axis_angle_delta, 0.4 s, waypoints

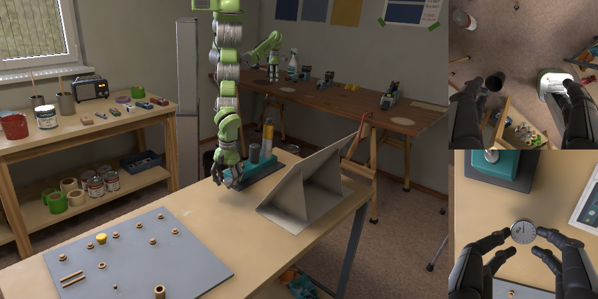R 64 -636 90, 0 0 -100, 85 -53 0, 40, tips 18 -27 147, 18 29 147, -18 22 146, -18 -21 146. L 417 458 232, 0 0 -100, 0 -100 0, 126, tips 18 74 147, 18 -74 147, -18 -74 147, -18 74 147. Base. Camera 2 -1703 751, 4 90 -44, 100 -4 2

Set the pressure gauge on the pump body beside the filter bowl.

right position: -0.1 -0.1 0.0; rotation: 0.67 -0.74 -0.01 0.2; gripper: 2.4; thumb: 0.0 0.7 -0.2; index: 0.0 -1.1 -0.3; middle: 0.0 -0.2 -0.1; ring: 0.0 0.2 -0.1
left position: -0.1 -0.1 0.1; rotation: 0.72 -0.69 0.01 0.2
base: 4.2 2.9 0.0
